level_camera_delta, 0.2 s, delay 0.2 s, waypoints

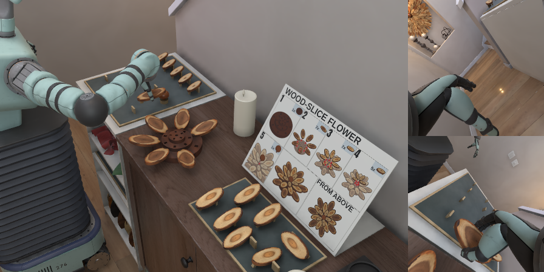R -205 890 1369, 20 98 4, -35 4 94, 47, tips 13 12 104, 18 72 108, 3 72 105. L -846 1007 1883, 1 100 0, -85 0 -52, 81, tips 13 10 103, 18 -89 104, 3 -90 105. Base. Camera 1816, -1 62 78, 100 1 0

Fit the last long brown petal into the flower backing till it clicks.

R570501425494526493485t501524494i500491500m501482496 L500500500500500501500t500500500 B501501499
